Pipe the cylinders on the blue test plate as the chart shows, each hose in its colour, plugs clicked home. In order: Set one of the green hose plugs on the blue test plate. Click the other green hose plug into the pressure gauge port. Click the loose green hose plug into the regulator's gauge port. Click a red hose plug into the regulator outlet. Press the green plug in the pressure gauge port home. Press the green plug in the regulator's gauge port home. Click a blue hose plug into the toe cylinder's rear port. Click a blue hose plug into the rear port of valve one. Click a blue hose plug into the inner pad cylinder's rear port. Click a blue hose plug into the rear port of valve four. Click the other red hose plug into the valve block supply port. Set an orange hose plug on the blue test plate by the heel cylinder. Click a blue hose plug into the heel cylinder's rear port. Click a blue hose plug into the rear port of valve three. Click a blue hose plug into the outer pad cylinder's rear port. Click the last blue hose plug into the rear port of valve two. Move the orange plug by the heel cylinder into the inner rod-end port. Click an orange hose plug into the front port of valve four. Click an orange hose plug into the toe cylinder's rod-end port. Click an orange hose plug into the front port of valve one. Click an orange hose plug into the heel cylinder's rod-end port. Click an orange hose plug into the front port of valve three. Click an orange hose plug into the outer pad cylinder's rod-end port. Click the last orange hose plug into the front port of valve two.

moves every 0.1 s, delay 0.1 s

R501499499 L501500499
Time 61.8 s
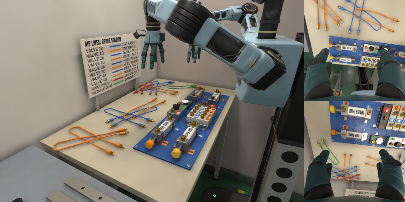C524 R567557537500600500460500408112t519434631i519566631m481566631r481434631e643496548 L505544453500600500540500592111t519566631i519434631m481434631r481566631e527503381

L502500498
L503500495
L508499486
L515499474
L524500463502493504500
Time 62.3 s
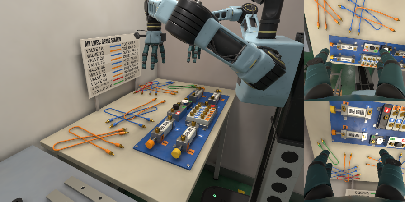C524 R567557537500600500460500408112t519434631i519566631m481566631r481434631e643496548 L506545451500600500540500592111t519566631i519434631m481434631r481566631e527503379

L530501457503481510500
L532503457504470516500
L531504462503462521500
L528506468501458523500e521487476
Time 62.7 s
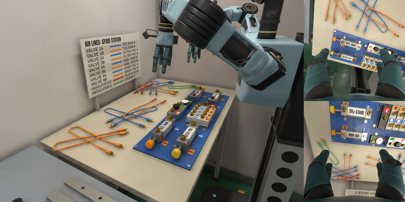C524 R567557536500600500460500408112t519434631i519566631m481566631r481434631e643496548 L515545438487599502519500598111t519566631i519434631m481434631r481566631e531503364

L525508473499456524500e518480493
L522511475496456524500e515476508
L520514475492456524500e510473522
L516520477490458522500e506474535
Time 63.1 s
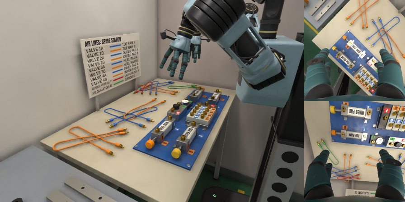C524 R567557537500600500460500408112t519434631i519566631m481566631r481434631e643496548 L522548428462592488470500595111t519566631i519434631m481434631r481566631e537498358

L513525480488461520500
L508527486489469515500
L505524491492478511500
L502516495495487506500
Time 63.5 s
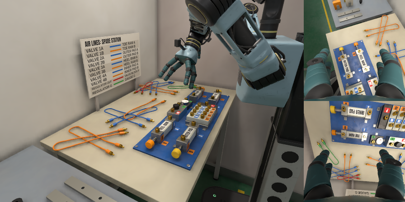C524 R567557537500600500460500408112t519434631i519566631m481566631r481434631e643496548 L526556422455580460433500575111t519566631i519434631m481434631r481566631e538491370

L502508497
L501503498
hold
hold
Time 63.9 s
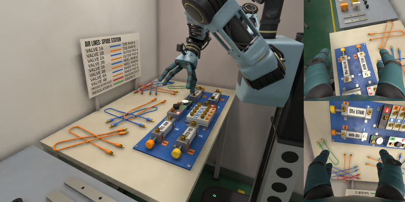C524 R567557537500600500460500408112t519434631i519566631m481566631r481434631e643496548 L526559421455576453428500569111t519566631i519434631m481434631r481566631e537490376

hold
L501499499
R501494499e499494500 L501494499e501494500
R501485499e499485500 L501485499e501485501
R501476499e499477500 L501476499e501477500
R501470498e499473499 L501471499e500473500
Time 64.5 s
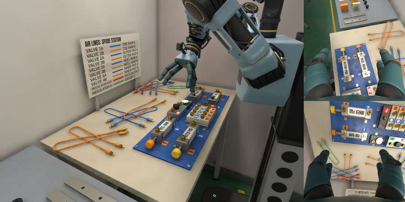C524 R567555537500600500460500408112t519434631i519566631m481566631r481434631e643495548 L526557421456577453428500569111t519566631i519434631m481434631r481566631e538488376

R501470498e499472499 L501471499e500473500
R501475499e499473500 L501475498e499474501
R501484499e499481501 L501484498e498482502
hold
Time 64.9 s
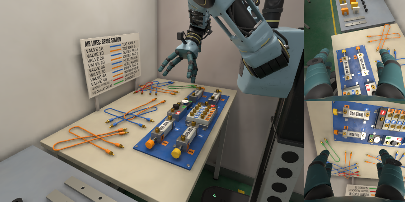C524 R568546537500600500460500408112t519434631i519566631m481566631r481434631e643486548 L526548421456577454428500569111t519566631i519434631m481434631r481566631e538479376

hold
hold
hold
R501501502501496501500t500509500i500491500m500491500r500509500
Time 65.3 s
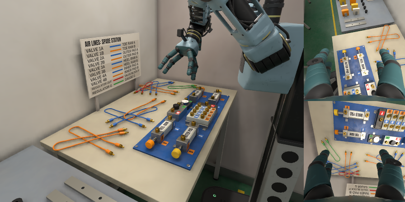C524 R568544537500600500460500408112t519434631i519566631m481566631r481434631e643483548 L526546421456577453428500569111t519566631i519434631m481434631r481566631e537477377

R502505505501492502500t500512500i500488500m500488500r500512500
R503510512501482504500t500511500i500489500m500489500r500511500
R504515518501473506500t500511499i500490499m500490499r500510499
R506519523501464508500t500511500i500489500m500489500r500511500
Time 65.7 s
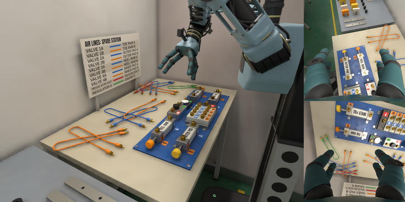C524 R568546539497600500472500404093t519446631i519555632m481555632r481445632e644486550 L526546421456577454428500569111t519566631i519434631m481434631r481566631e537477376

R508522525501458510500t500511500i500489500m500489500r500511500
R509522525500454511500t500512500i500488500m500488500r500512500
R509521524499452512500t500512500i500489500m500489500r500511500e517596520
R508520521498452511500t500512500i500489500m500489500r500511500e502615514
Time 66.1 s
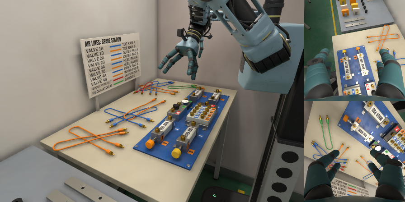C524 R570553548486599496519498402066t519460631i519542631m481542631r481458631e652502556 L526546421456577454428500569111t519566631i519434631m481434631r481566631e537477376

R508520519497453510500t500512500i500488500m500488500r500512500e493603505
R509520520496454508500t500512500i500488500m500488500r500512500e497565497
R511520522494453508500t500505500i500488500m500488500r500512500e501532495
R512519523493452507500t500506500i500494500m500494500r500506500e504504498
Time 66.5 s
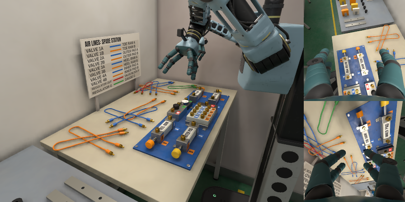C524 R572560555480596482567499426039t519474631i519529632m481529632r481471632e653535559 L526546422456577454428500569111t519566631i519434631m481434631r481566631e538477376

R512518523491451506500i500494500m500494500r500506500
R511516523492455505500t500507498i500491497m500491497r500509497e492478506
R510513522492461503500t500502500i500497500m500497500r500503500e483498505
R508512520493465503500
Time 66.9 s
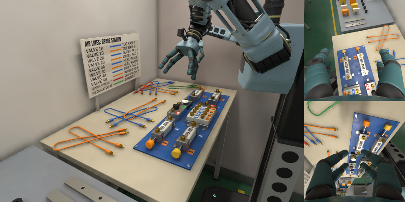C524 R576566562489592463596499471025t519480630i519521631m481521631r481479631e653533560 L526546421455577454428500569111t519566631i519434631m481434631r481566631e537477376

R507512517493466501500i500501501m500501501r500499501e468522503
R505512515493467500500t500499500e468506505
R505512514494467499500e473488506
R505512515494468499500e474476507
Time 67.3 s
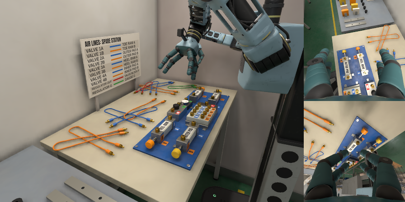C524 R578570569504588453600500509026t519479631i519521631m481521631r481479631e644538561 L526546421455577454428500569111t519566631i519434631m481434631r481566631e538477376

R506512515494470498500e474471506
R506512516495471498500e471472504 Le500500501
R506514517495469497500e465473502 Le500500502
R506519520494463496500e455475498 Le500500501
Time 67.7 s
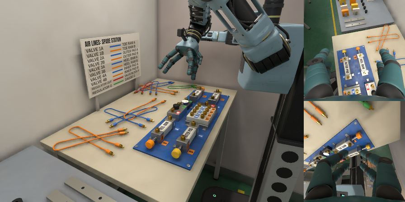C524 R580574574523584451590501543026t519479631i519521631m481521631r481479631e635530563 L526546421455576453428500569111t519566631i519434631m481434631r481566631e538477376

R506522524494457494500e446480494 Le500500501
R505526525495453492500e443490490
R504529523496452491500e447501488
R503535520496451490500e453510486
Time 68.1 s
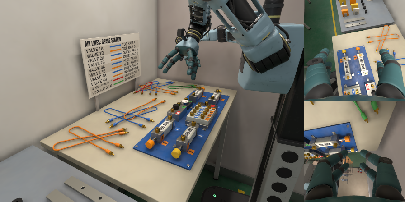C524 R582582582549578462561501580026t519479631i519521631m481521631r481479631e620524562 L526546421455576453428500569111t519566631i519434631m481434631r481566631e538477376

R502539516497453490500
R501543511498459491500
R500543507499469493500
R501538503500481495500
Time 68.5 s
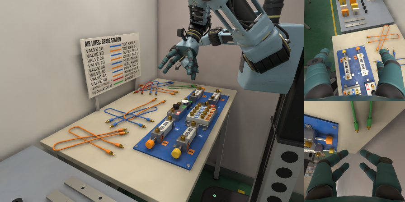C524 R583595588570570489515501599026t519479631i519521631m481521631r481479631e606527558 L526546421455577454428500569111t519566631i519434631m481434631r481566631e538477376

R501528501
R501516499501496500500
hold
hold
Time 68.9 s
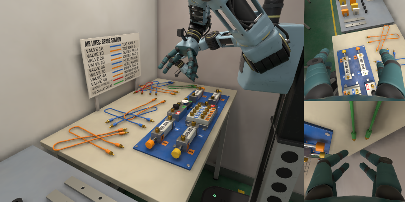C524 R583604590573568498503500600026t519479631i519521631m481521631r481479631e602533555 L526546421456577453428500569111t519566631i519434631m481434631r481566631e538477376

hold
hold
L500500499
hold
hold
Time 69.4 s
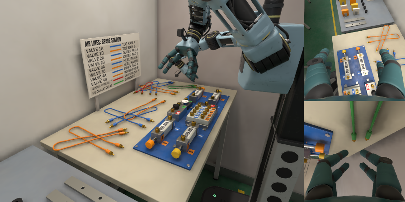C524 R583604590573568498503500600026t519479631i519521631m481521631r481479631e602533555 L526546421456577453428500569111t519566631i519434631m481434631r481566631e538477376

R502498497
hold
hold
hold
hold
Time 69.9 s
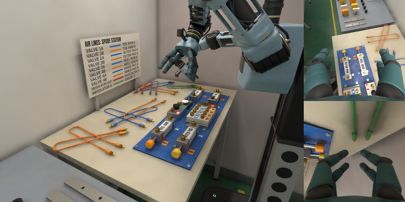C524 R583604589573568498503500600026t519479631i519521631m481521631r481479631e603532556 L526546421456577453428500569111t519566631i519434631m481434631r481566631e538477376

R501501499t500502500i500496499m500496499r500504499
R503505499t500510497i500485495m500485495r500515495
R505512499t500504499i500493498m500493498r500507498
R508519498500499500500t500512496i500482493m500482493r500518493
R508525498t500496502i500506503m500506503r500494503
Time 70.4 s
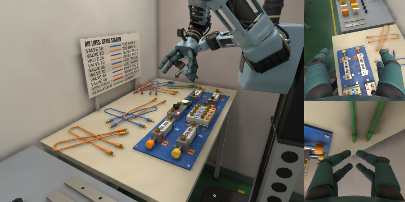C524 R584606589573568498503500600011t519485629i519512629m481512629r481488629e603533555 L526546421456577453428500569111t519566631i519434631m481434631r481566631e538477376

R508527498t500496502i500508503m500508503r500492503
R506524499
R504518499
R502512499
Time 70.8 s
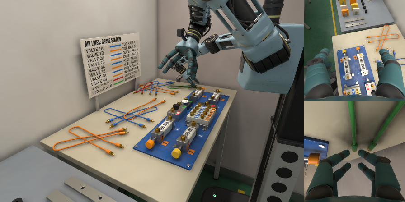C524 R586615589573568498502500600019t519482631i519517631m481517631r481483631e602538554 L526546421456577454428500569111t519566631i519434631m481434631r481566631e538477376

R501507498
hold
hold
hold
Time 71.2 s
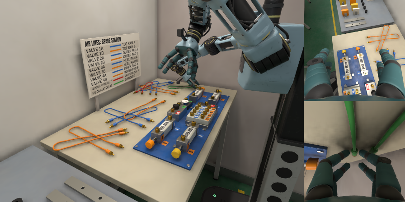C524 R586618589573568498502500600020t519482631i519518631m481518631r481482631e601541553 L526546421456577453428500569111t519566631i519434631m481434631r481566631e538477376

hold
R501500499t500505500i500495500m500495500r500505500
R501502499
Rt500505500i500495500m500495500r500505500
Rt500505500i500495500m500495500r500505500
Rt500505500i500494500m500495500r500505500
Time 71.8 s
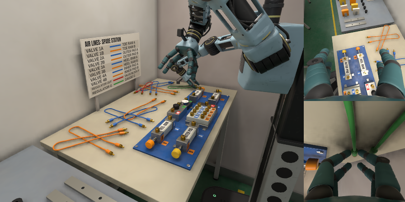C524 R586618589573568499502500600014t518486631i519516631m481514631r481486631e600541552 L526546421456577454428500569111t519566631i519434631m481434631r481566631e538477376

Rt500501500i500497500m500495500r500505500
Ri500499499m500495500r500505500
Rm500495500r500505500
Rt500502499i500497499m500499500r500501500
